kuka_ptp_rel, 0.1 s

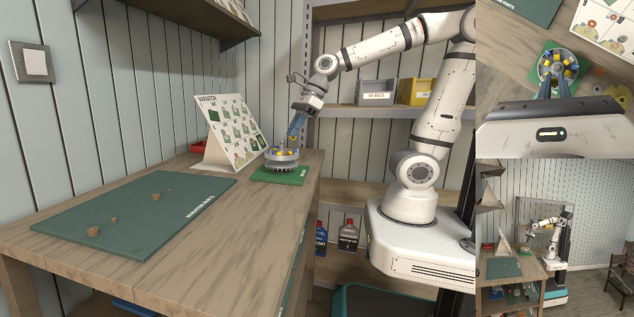R joints -4 -18 128 20 46 140, 422 81 983, 40 27 -87, 55 -83 -1, 14. Torso joints 306. Base. Camera 279 888 1117, 37 -89 -26, -93 -38 -2

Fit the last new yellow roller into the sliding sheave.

PTP_REL {A1 0.19, A2 0.41, A3 0.50, A4 0.45, A5 -0.80, A6 -0.72}
GRIP(12.0)
